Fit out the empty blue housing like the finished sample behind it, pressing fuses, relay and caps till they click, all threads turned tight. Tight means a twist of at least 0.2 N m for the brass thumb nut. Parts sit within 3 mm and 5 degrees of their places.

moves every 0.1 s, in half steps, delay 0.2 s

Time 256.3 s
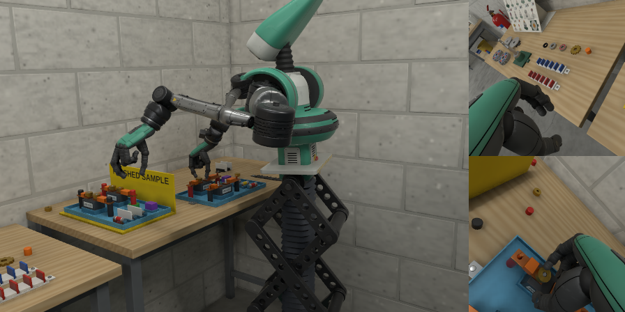C511 R466603666505600492432509573021t515521624i515571625m506544574r490540566l479539559e506523728 L429569545500600500592500538036t515479625i523428626m507428626r490460566l478461559e523534509

R505498491498588496500e471508451
R503494497501498497500
R502492506499420498500i499499500
R504494509499386498500e540466559
R503496507500382500500e549474566
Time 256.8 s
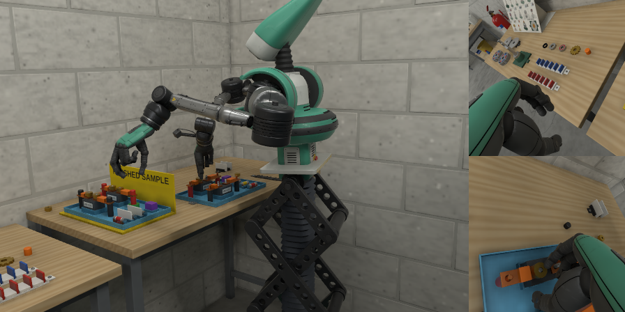C511 R466603665504599490457511590023t515521624i515573625m506544574r490540566l479539559e502522722 L429569545500600500592500538036t515479625i523428626m507428626r490460566l478461559e523534509

R502500504500380500500e557474565
R503500503500380500500
R506502504501380502500
R508510503501416502500
R500512500500506500500
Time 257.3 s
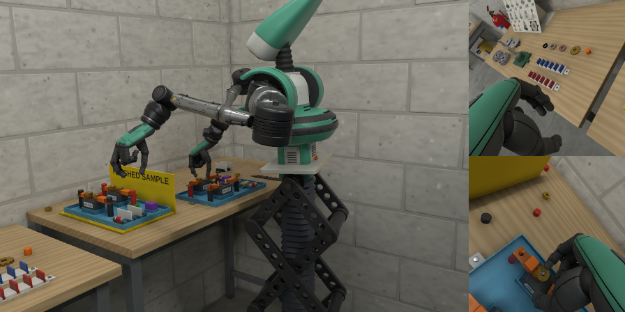C511 R467602667511599498402511514022t515521624i515573625m506544574r490540566l479539559e516515738 L429569545500600500592500538036t515479625i523428626m507428626r490460566l478461559e523534509

R495514498497584499500i501499500
R495514498499618498500e436538444
R498514501499624498500
R502514499500624496500i499501501e439534430
R506510498498624496500e450538432
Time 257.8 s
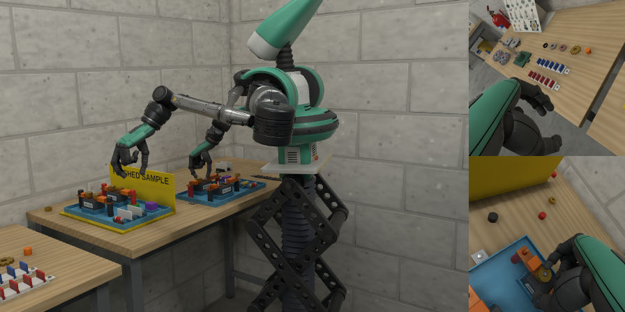C511 R466603666507600493418509556021t515521624i516571625m506544574r490540566l479539559e508521731 L429569545500600500592500538036t515479625i523428626m507428626r490460566l478461559e523535509

R506506493498624496500e460544439
R506498493498588496500
R506494500500498496500i499500500
R504494505501420497500i499499500
R501494508500388500500
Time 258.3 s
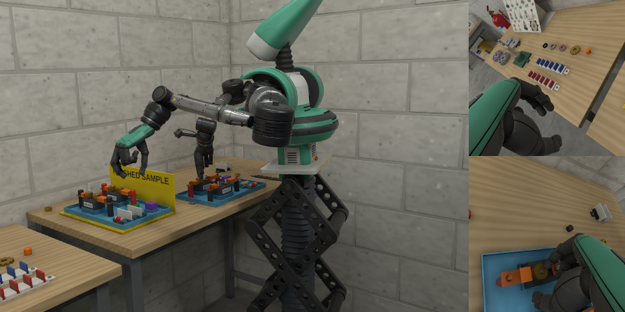C511 R466603665502599490475511596023t515521624i515574626m506544574r490540566l479539559e501526721 L429569545500600500592500538036t515479625i523428626m507428626r490460566l478461559e523535509

R503496507500382500500i500499500e551472566
R502498506502380499500
R503502503502380499500
R506504504500380500500
R506508504498416501500
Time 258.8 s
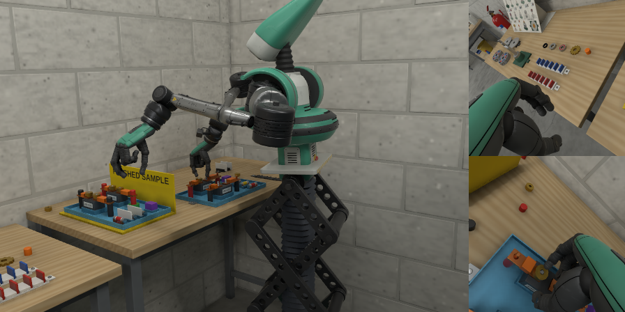C511 R467603667511599498404511525022t515521624i515573626m506543574r490540566l479539559e513518736 L429569545500600500592500538036t515479625i523428626m507428626r490460566l478461559e523534509

R501512502498506501500
R495514498497584499500e455530464
R495514498499618498500i500498499
R497514499499624498500
R502512499499624498500e439534430
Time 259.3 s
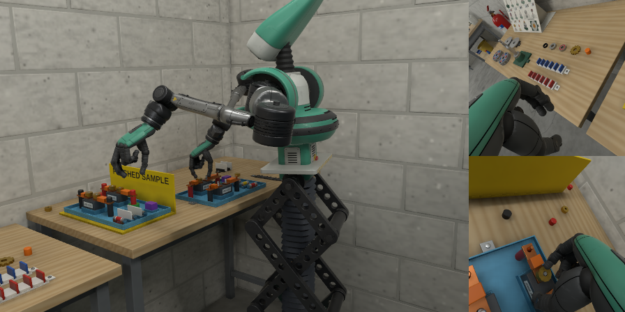C511 R467603666509600496408510537022t515521624i515573625m506544574r490540566l479539559e512520735 L429569545500600500592500538036t515479625i523428626m507428626r490460566l478461559e523534509

R506506498498624496500
R508496492500624494500i499500501e455520432
R509490490500606496500e468510444
R505492491501562497500e483504468
Ri500498500
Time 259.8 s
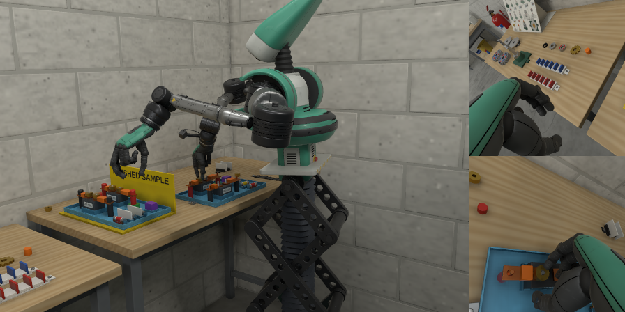C511 R466603665501599489486511599023t515521624i515574626m506544574r490540566l479539559e500526719 L429569545500600500592500538036t515479625i523428626m507428626r490460566l478461559e523534509

R500500500
hold
Rt500499500i500501500
hold
R498494501500498500500
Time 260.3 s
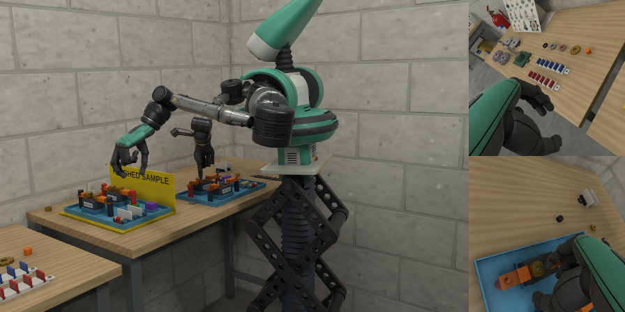C511 R466602664501599490496510599022t515521624i515572626m506544574r490540566l479539559e499527717 L429569545500600500592500538036t515479625i523428626m507428626r490460566l478461559e523535509

R490480502500494500500i500501500
R478476505500488500500
R462486507503478501500
R450500510503470501500
R442508511503466501500
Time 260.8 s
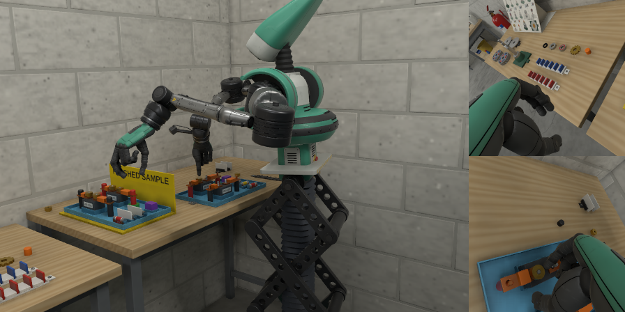C511 R463599665501599490489510599024t515520624i515574626m506544574r490540566l479539559e499524718 L429569545500600500592500538036t515479625i523428626m507428626r490460566l478461559e523535509

R439510510503464501500
R439510510503462501500
R442508511503462503500
R442510511502464504500
R439510510502464504500
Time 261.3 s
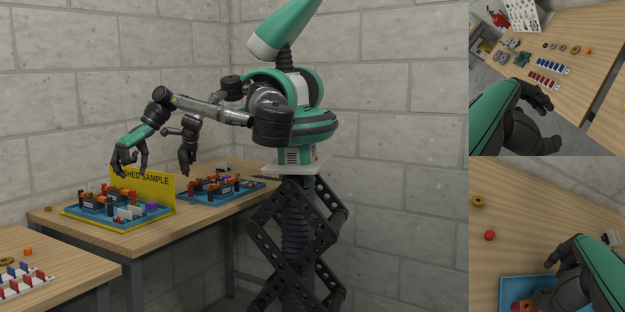C511 R446601668504600494455507589024t515520624i515574626m506544574r490540566l479539559e498522716 L429569545500600500592500538036t515479625i523428626m507428626r490460566l478461559e523535509

R439510510502464504500
R440510512503464503500
R442510511503464501500
R441510509501464502500
R441512509502462504500
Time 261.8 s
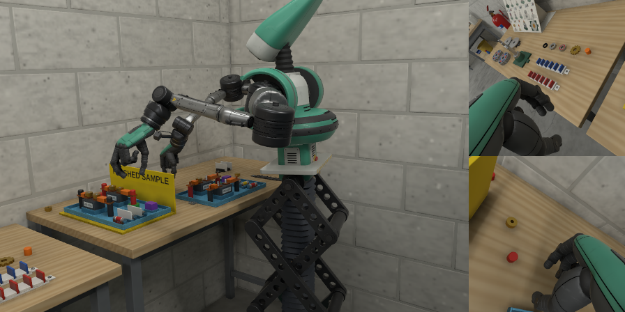C511 R430604671504600497429505570024t515520624i515574626m506544574r490540566l479539559e498523716 L429569545500600500592500538036t515479625i523428626m507428626r490460566l478461559e523535509

R440514512502462504500
R440516512500464504500
R440518512500464504500
R441520509500464504500
R443522508500464504500
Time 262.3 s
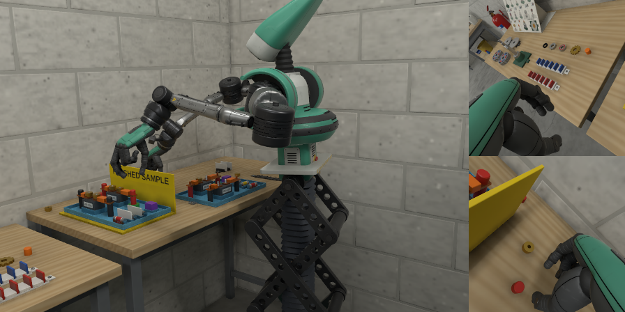C511 R414608674503600499409503542024t515520624i515574626m506544574r490540566l479539559e497527714 L429569545500600500592500538036t515479625i523428626m507428626r490460566l478461559e523535509

R447524509500468504500
R454522508501472502500
R466518506501478502500
R477512503499486503500
R490506502
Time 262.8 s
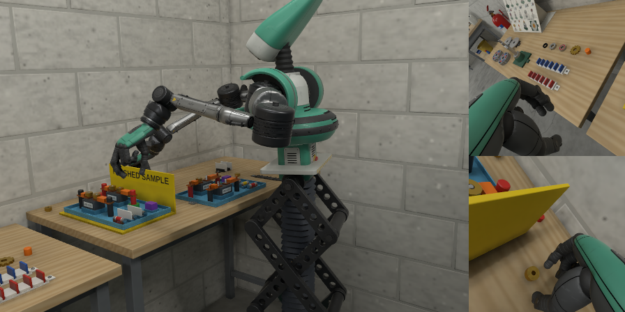C511 R401613676501600501401501516024t515520624i515574626m506544574r490540566l479539559e496534709 L429569545500600500592500538036t515479625i523428626m507428626r490460566l478461559e523535509

hold
hold
R502502499
R501506497
R500510496
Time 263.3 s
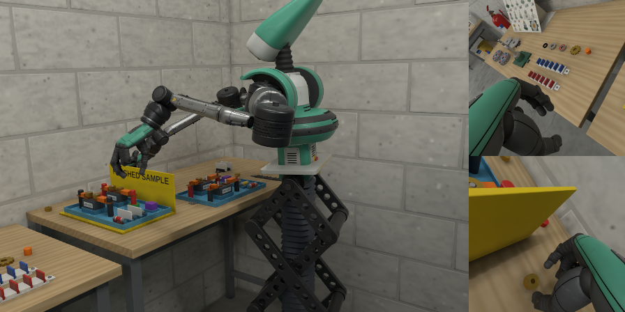C511 R400614676500600500401500513024t515520624i515574626m506544574r490540566l479539559e496535709 L429569545500600500592500538036t515479625i523428626m507428626r490460566l478461559e523535509

R500510496
R498510496
R499510498
R501510497
R501512497
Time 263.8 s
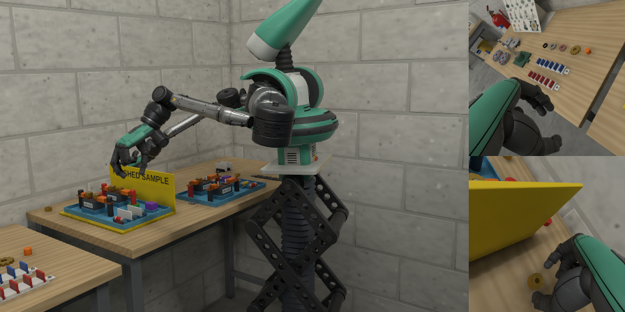C511 R400617675500600500401500513024t515520624i515574626m506544574r490540566l479539559e495537707 L429569545500600500592500538036t515479625i523428626m507428626r490460566l478461559e523535509

R501512497
R500512500
R500510500501500502500
R500510500
R500510500
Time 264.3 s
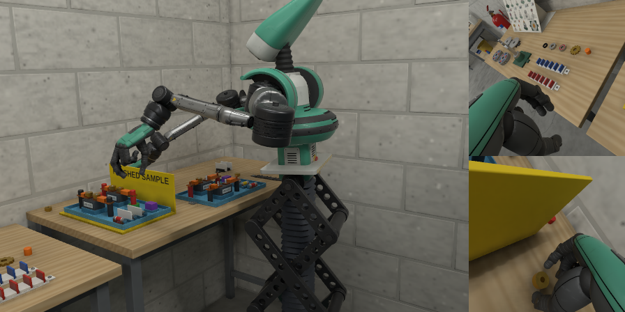C511 R400620675500600500401500513024t515520624i515574626m506544574r490540566l479539559e495539706 L429569545500600500592500538036t515479625i523428626m507428626r490460566l478461559e523535509

R501510502
R500510500
R500500500
hold
Rt501500500
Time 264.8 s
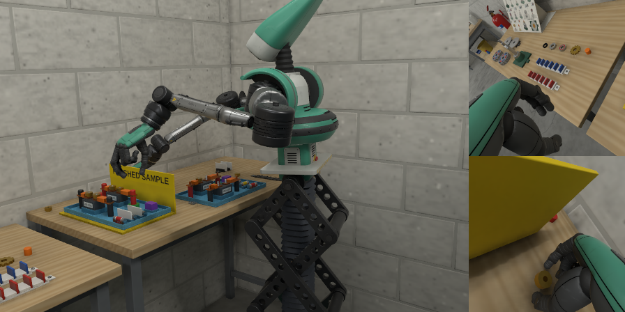C511 R400622674499600500401499513024t514520624i515574626m506544574r490540566l479539559e495540705 L429569545500600500592500538036t515479625i523428626m507428626r490460566l478461559e523535509

hold
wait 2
Rt500502500i500497499
Rt500504500i500494500
hold
Rt500504500i500496500
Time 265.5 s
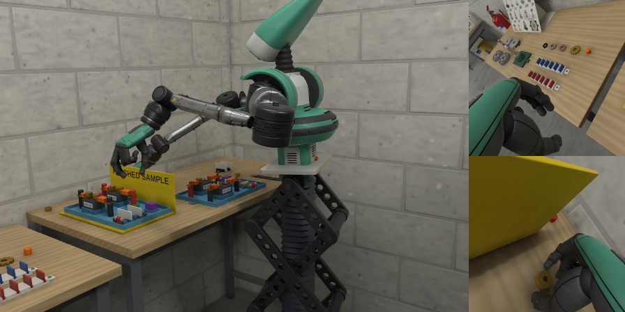C511 R400622674499600500401499513022t515521624i515571625m506544574r490540566l479539559e495540705 L429569545500600500592500538036t515479625i523428626m507428626r490460566l478461559e523535509

Rt500504500i500494500
Ri500494500
Rt500504500i500495500
R501500502t500504500i501494500
Rt500501500i500497499
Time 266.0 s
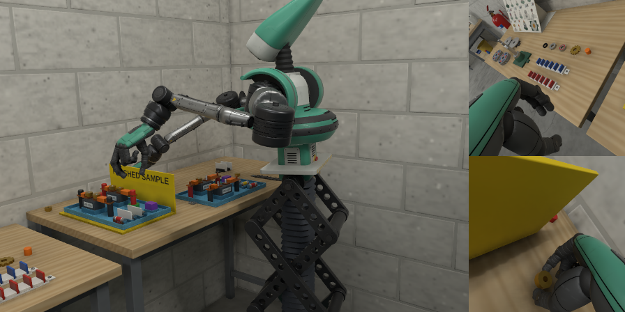C511 R400621674499600500401499513013t515526624i515565626m506544574r490540566l479539559e495540705 L429569545500600500592500538036t515479625i523428626m507428626r490460566l478461559e523535509

Rt500504499i501493498m500500499r500500499l500500499
Rt500509498i501490497m500500497r500500497l500500497
Rt501512497i502489497
Rm500500497r500500497l501501497
Rt501513497i502489497m500500497r500500497l501501498
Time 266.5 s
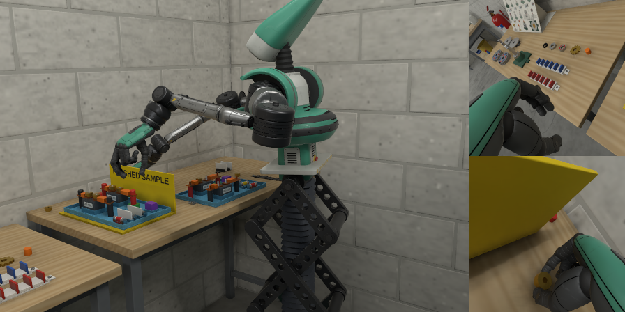C511 R400622675499600500401499513012t515526624i515562625m506544572r490540564l479539557e495540705 L429569545500600500592500538036t515479625i523428626m507428626r490460566l478461559e523535509

Rm500500497r500500497l501501498
Rm500500497r500500497l500500498
hold
Ri501488496m500500497r500501497l500500498
R502498499
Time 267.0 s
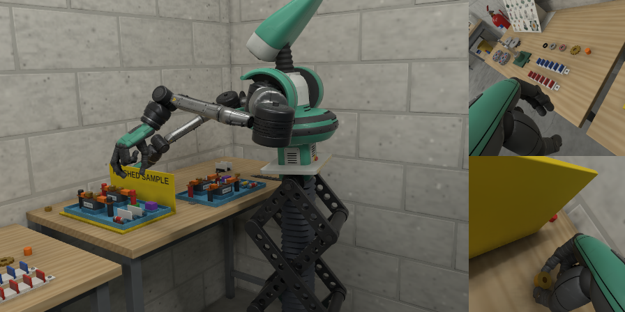C511 R400622675499600500401499513011t515527624i516562626m507544567r490540560l479540554e495540706 L429569545500600500592500538036t515479625i523428626m507428626r490460566l478461559e523535509

R508486499500502500500m500500497l500501498
R518470501500504500500t501512497r499501498
R540462503500508500500
R565460501500514500500m500501498r499501499l500501499
R582460501499518498500
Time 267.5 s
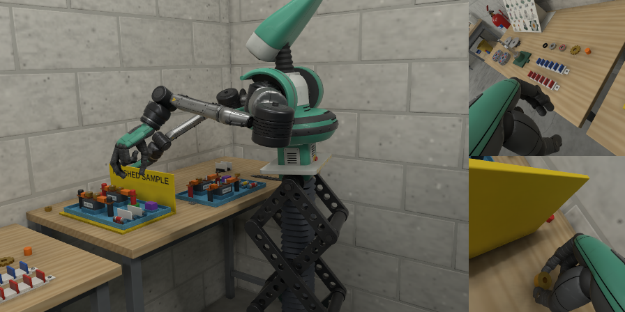C511 R404617675499600500401499516011t515527624i515562625m507544564r490541557l478541551e496535711 L429569545500600500592500538036t515479625i523428626m507428626r490460566l478461559e523535509

R591458501499518498500
R594456502499520498500i502489497r500501499
R594456502499520498500
R593456501499520498500
R594458502499520498500
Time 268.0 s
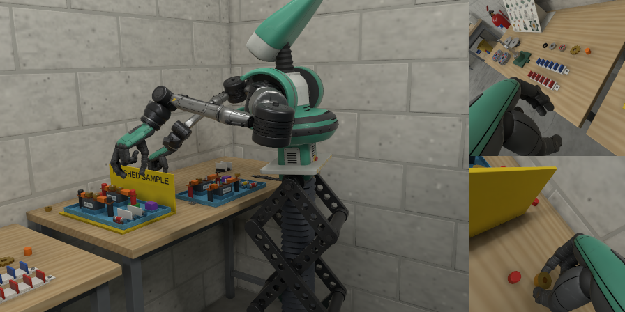C511 R427606676499600500406499533012t516527624i516562626m507545562r490542556l478542551e504523726 L429569545500600500592500538036t515479625i523428626m507428626r490460566l478461559e523535509

R594458502501520497500
R594458502501520497500
R596468502499520498500
R598482501499520498500
R590502502501520497500
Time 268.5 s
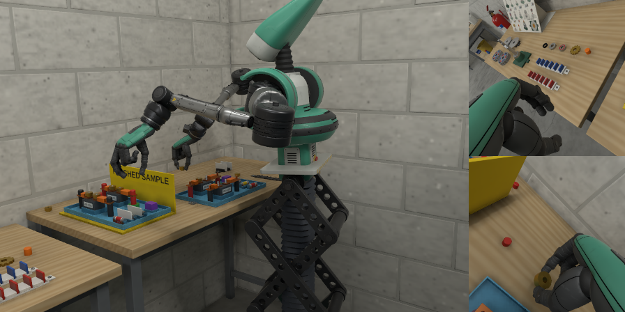C511 R454595676498600500414499551012t516527624i516562626m507545562r490543556l478542551e512516735 L429569545500600500592500538036t515479625i523428626m507428626r490460566l478461559e523535509

R579518502500518496500
R559526502500512496500
R538522502499508498500
R518514501
hold
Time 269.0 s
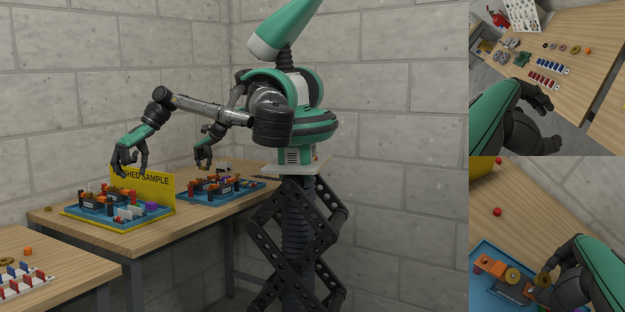C511 R470599677500600500421500561012t516527624i516562626m507545562r490543556l478542551e515518737 L429569545500600500592500538036t515479625i523428626m507428626r490460566l478461559e523535509

R502500499
hold
R500500500502500499500
R500502500
R499506498503500501500
R499508498505500502500
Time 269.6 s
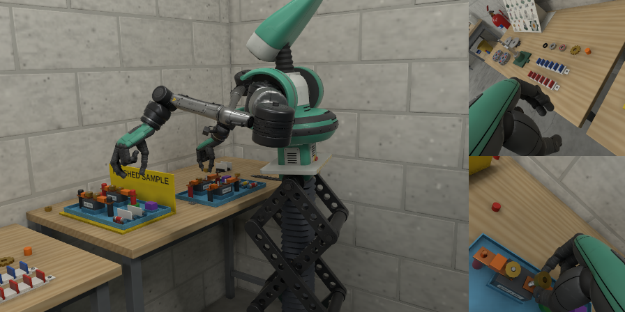C511 R471600677500600501421500561012t516527624i516562626m507545562r490543556l478542551e514519737 L429569545500600500592500538036t515479625i523428626m507428626r490460566l478461559e523535509

R499508498
R499508498
R500508500
R501506502
R501506502
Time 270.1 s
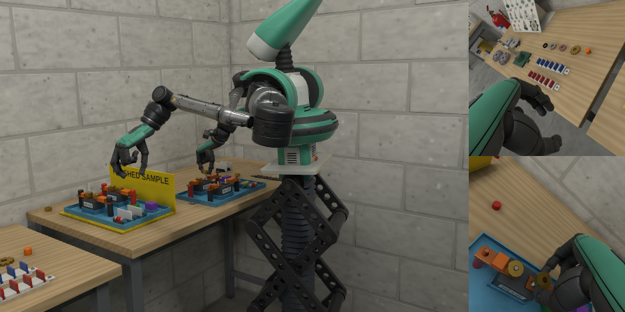C511 R470602677499600503421498561012t516527624i516562626m507545562r490543556l478542551e512520735 L429569545500600500592500538036t515479625i523428626m507428626r490460566l478461559e523535509

R500506500
R500506500
R500508500
R500512500
R502514499
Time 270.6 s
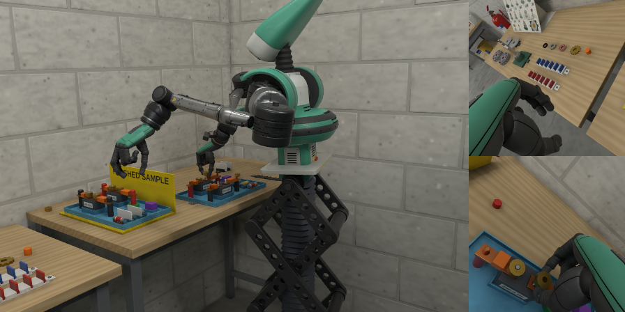C511 R470604677499600503421498561012t516527624i516563626m507545562r490543556l478542551e512521735 L429569545500600500592500538036t515479625i523428626m507428626r490460566l478461559e523535509

R502510499
R500506500
hold
hold
Rt501506499i501493498
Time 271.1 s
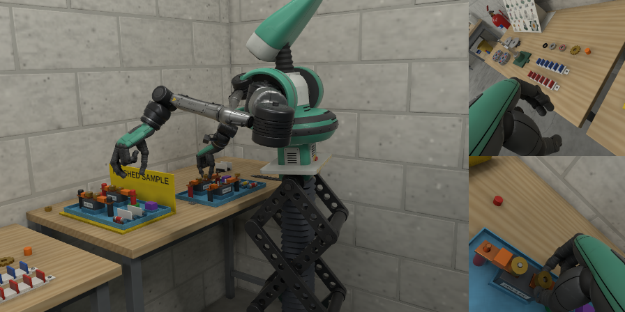C511 R470606677499600503421498561013t515527624i515564626m507545562r490543556l478542551e512522735 L429569545500600500592500538036t515479625i523428626m507428626r490460566l478461559e523535509

Rt500501500i500499500
Rt500499500i500501500
Rt500498500i500501500
Rt500498500i500502500
Rt500497500i500502500
Rt500494500i500509499m500499504r500498502l500499501
Rt500496500i500507499m500499506r500498506l501498505
Rt500498500m500500507r500499505l500498504
Ri500501500m500500506r500500503l501498504
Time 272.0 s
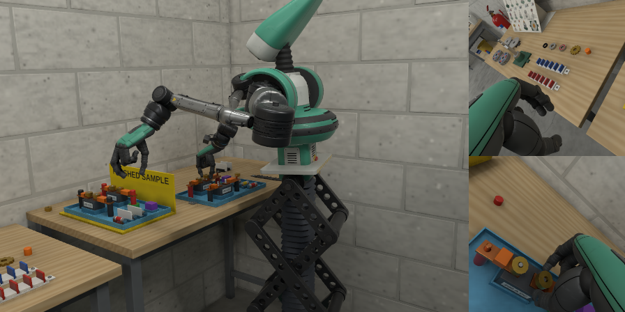C511 R470606677499600503421498561022t515521624i515573625m507544567r490540559l478540554e512522735 L429569545500600500592500538036t515479625i523428626m507428626r490460566l478461559e523535509

Rm499500506r500500502l500499504
Ri500499500r500500502l501500504
R500496500r500500502
R500490500m500500501r500500502
R504484498501486497500r500500502l500500501
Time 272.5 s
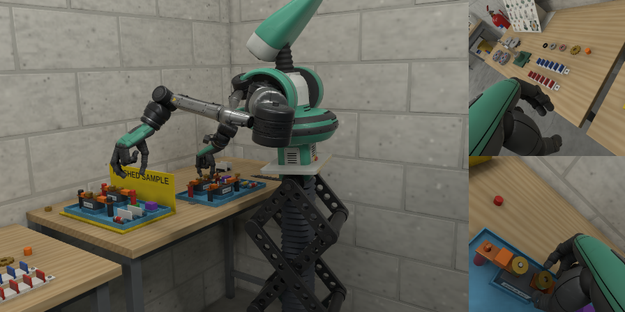C511 R470606677499600503421498561022t515521624i515573625m506544574r490541563l479539559e512522735 L429569545500600500592500538036t515479625i523428626m507428626r490460566l478461559e523535509

R507482497500456494500r500500502e530462526
R512486497496430491500r500500502
R514492498495422489500
R514492498495420489500
R512492497495420489500
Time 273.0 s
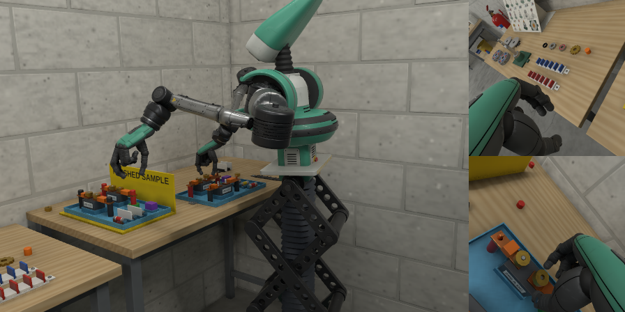C511 R473603676505600502401505516022t515521624i515573625m506544574r490540566l478539560e521515742 L429569545500600500592500538036t515479625i523428626m507428626r490460566l478461559e523535509

R509492496496436491500e548492528
R506498498498466494500e527510517
R499506498499512498500
R495516498499566498500
R492516497500604500500
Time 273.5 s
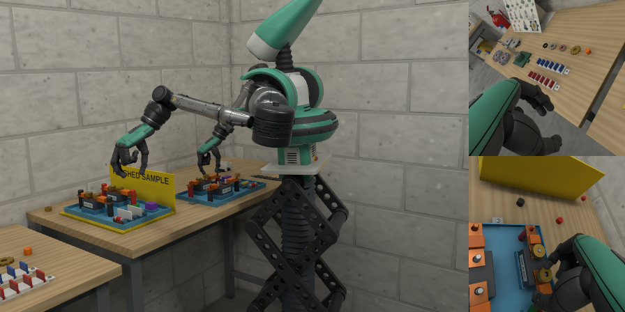C511 R474602675510599502401510490021t515521624i516571625m506544574r490540566l479539560e529513747 L429569545500600500592500538036t515479625i523428626m507428626r490460566l478461559e523535509

R496514500500620500500i499502501e420540448
R499514503499624498500i498503501e422538441
R503514501499624498500i498503501e426530435
R507512497498622496500i498503501e437536437
R507506491498622496500e452556446
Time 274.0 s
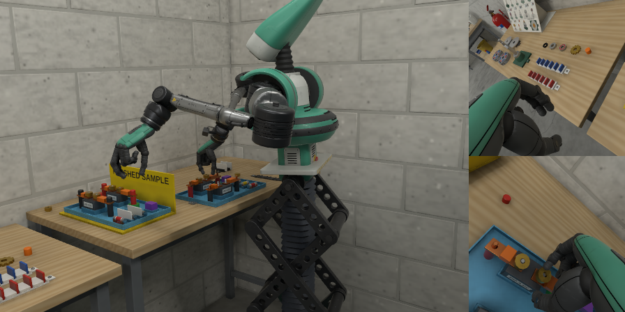C511 R472602674504600492443509582022t515521624i515573625m506544574r490540566l479539560e512522735 L429569545500600500592500538036t515479625i523428626m507428626r490460566l478461559e523535509

R507498491498578496500e476548469
R506496500501488497500e506500508
R504494509499414498500i500497500
R504496509499384498500
R502496506500380500500
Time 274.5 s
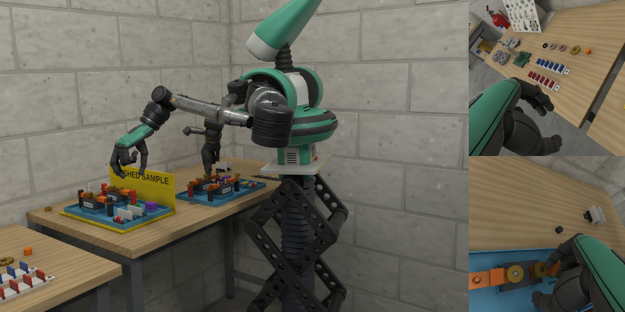C511 R473602674506599491446510584023t515521624i514574626m506544574r490540566l479539560e509525732 L429569545500600500592500538036t515479625i523428626m507428626r490460566l478461559e523535509

R502498504500380500500i501498499
R503500503502380499500
R508504503500380500500e578472548
R506508504500424500500
R500512500498516501500
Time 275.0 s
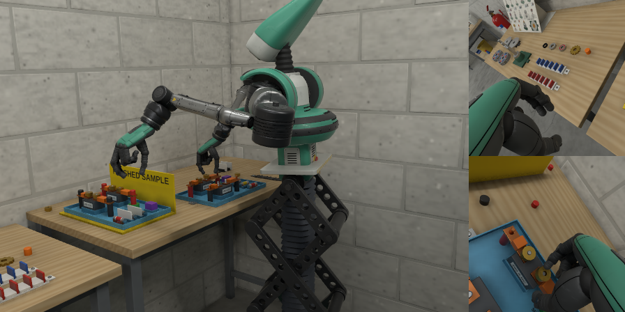C511 R474602675510599502401511494022t515521624i515572625m506544574r490540566l479539560e527516746 L429569545500600500592500538036t515479625i523428626m507428626r490460566l478461559e523535509

R495516498498588501500
R495514498499618498500i499501501
R497514499499624498500e419538440
R502514499499624498500e426534435
R506512500498624496500e437538435
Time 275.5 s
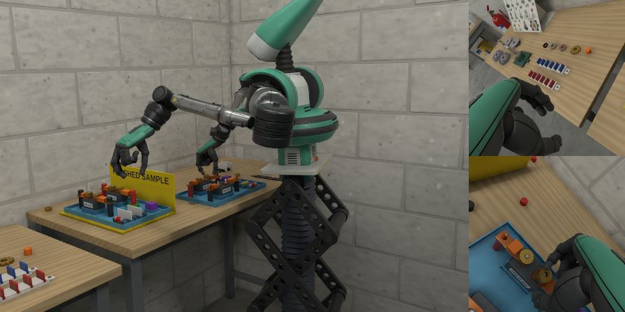C511 R472602674506600493426509567021t515521624i516571625m506544574r490540566l479539560e516522739 L429569545500600500592500538036t515479625i523428626m507428626r490460566l478461559e523535509

R508506492498624496500i498502501e444522437
R508502492498580496500e465504458
R506496498500488496500
R505494507501414497500i499498500
R503494507500386500500i500497500
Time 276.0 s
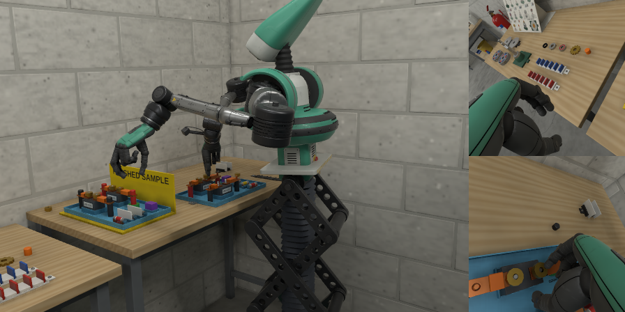C511 R473602674504600491465510593023t515521624i514575626m506544574r490540566l479539560e506524728 L428569545500600500592500538036t515479625i523428626m507428626r490460566l478461559e523535509

R502496506499382498500i501497499
R502498504501380497500
R503502503502380499500
R506506504500380500500e576470547
R506508504498424501500
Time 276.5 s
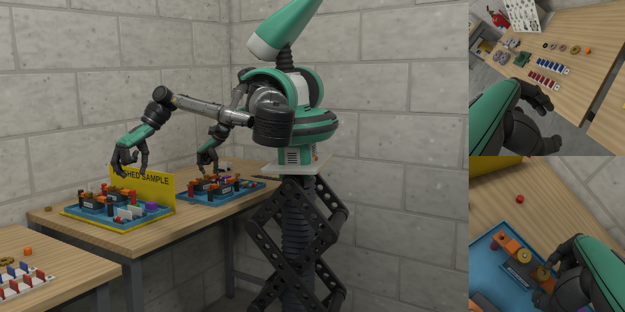C511 R474602675510599499403510523022t515521624i515572625m506544574r490540566l479539560e522515743 L429569545500600500592500538036t515479625i523428626m507428626r490460566l478461559e523535509

R501512502498516501500
R495516498497590499500
R495516498499618498500
R498514501499624498500i500501501e422542441
R504514500498624496500e426532435
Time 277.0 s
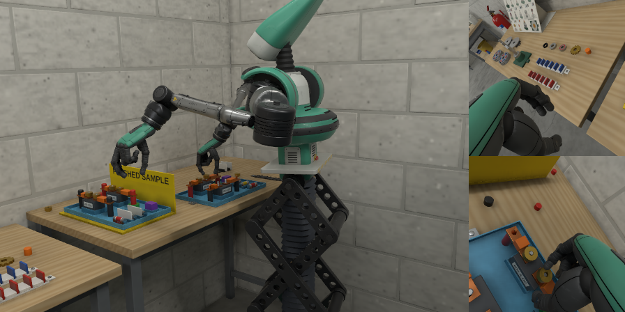C511 R473602674507600495413509549021t515521624i516571625m506544574r490540566l479539560e519518741 L429569545500600500592500538036t515479625i523428626m507428626r490460566l478461559e523534509

R507512497498624496500i499502501e437538435
R508506492498624496500e446530438
R507500491498580496500e466504455
R506496498500488496500e499474498
R505494507500414496500
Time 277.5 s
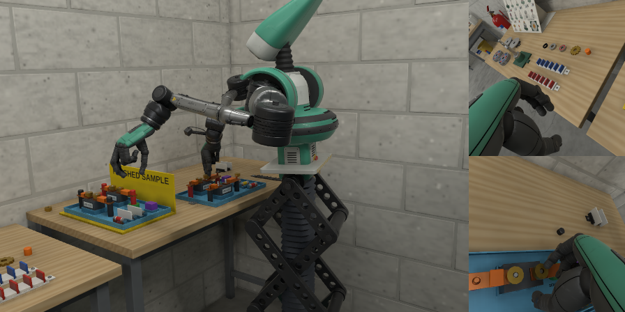C511 R473602673500600491482509598023t515521624i515575626m506544574r490540566l479539560e505523727 L429569545500600500592500538036t515479625i523428626m507428626r490460566l478461559e523534509

R502494510499386498500i500497500e552470558
R500496506500382500500i500496500
R503500503502380499500i500498499
R504500500502380499500
R508504503499380498500e576470547
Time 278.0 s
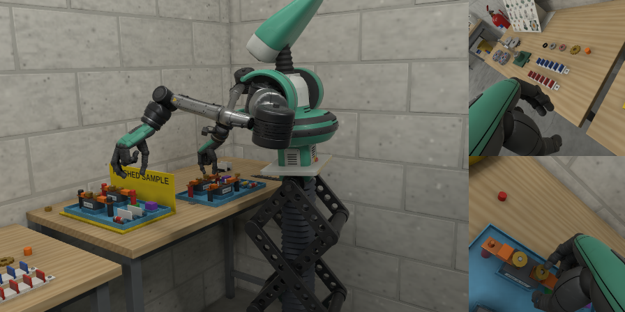C511 R474602675509600496411510544022t515521624i515572626m506544574r490540566l479539560e517515739 L429569545500600500592500538036t515479625i523428626m507428626r490460566l478461559e523536509

R506508504500424500500e553502534 Le502492499
R499512503498516501500e498538505 Le500496500
R496520500497590499500
R494514500499618498500i500502501
R496514502499624498500
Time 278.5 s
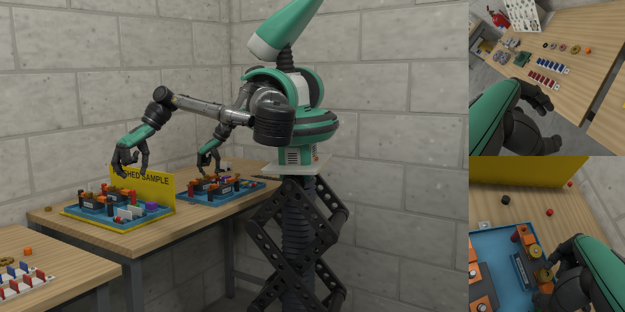C511 R474603674508600497405509529021t515521624i516570624m506544574r490540566l479539560e523517744 L429569545500600500592500538036t515479625i523428626m507428626r490460566l478461559e523534509

R503514501498624496500i499504502e428538435
R508510499498624496500i498505502e437534435 Le500502500
R510504492498624496500e442510433
R506500489498602496500i498502501e453484439
R501498493500556496500e475478465
